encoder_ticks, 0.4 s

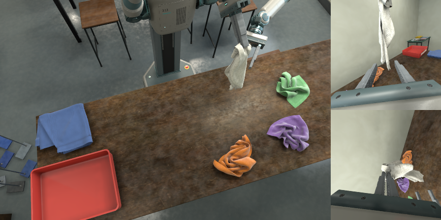R joints 154 -3 -123 69 -64 58 148, 695 98 608, 81 10 -58, -57 -7 -82, 7. L joints 120 71 -111 131 -136 21 -120, 627 205 356, 75 -63 -19, -64 -77 0, 64. Torso joints 712. Base. Camera 1141 -300 1238, -40 7 -91, 27 96 -4
3802,2019,652,2831,1318,2712,3730,7,3418,2852,783,3533,496,2286,688,64,712,0,0,2048

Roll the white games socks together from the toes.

3802,2019,652,2831,1317,2711,3731,7,3414,2850,787,3533,491,2287,693,64,712,0,0,2048
